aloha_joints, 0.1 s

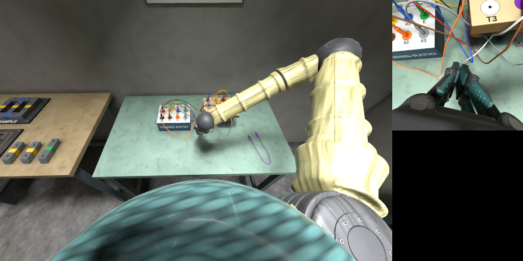R joints 103 46 47 130 41 63 137, 624 -190 116, 48 -5 -88, -52 -82 -24, 6. Torso joints 789. Base. Head -16 53. Camera 122 -21 809, 58 -17 -80, -28 -96 0
[1.797, 0.807, 0.815, 2.273, 0.721, 1.103, 2.390, 0.05, 0.789, 0.000, 0.000, 0.000, -0.279, 0.924]

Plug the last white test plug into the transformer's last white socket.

[1.856, 0.931, 0.742, 2.358, 0.369, 1.061, 2.255, 0.00, 0.789, 0.000, 0.000, 0.000, -0.278, 0.924]
